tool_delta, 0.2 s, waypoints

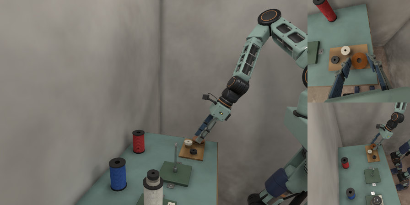R 215 387 802, -50 86 9, 16 0 99, 56. Camera 437, 0 27 96, 100 0 0

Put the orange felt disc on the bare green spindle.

R548453459501500500489
